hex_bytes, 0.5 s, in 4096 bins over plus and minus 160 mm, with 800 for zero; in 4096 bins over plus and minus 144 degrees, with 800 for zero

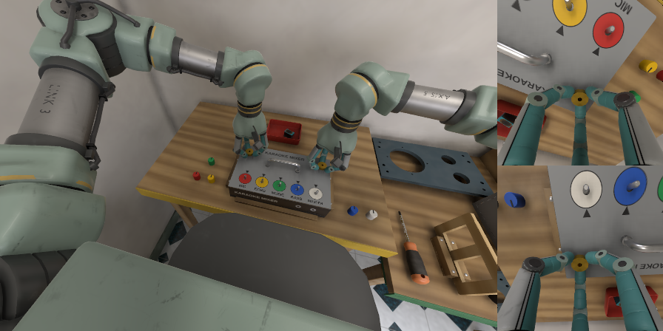R 219 422 330, 0 100 -1, -67 0 74, 20, tips 0 -19 146, 16 9 146, -15 9 146. L 2 422 386, 0 100 0, -73 0 -69, 20, tips 0 18 147, 16 -9 146, -15 -8 146. Base. Camera 494, 0 79 61, 100 0 0

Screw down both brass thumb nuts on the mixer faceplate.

8058078098007FB5E9CEA80077481689885082F77A86082D7FE8028007FE7FE5E6C838008C08318B978183B73D7A6844800800800
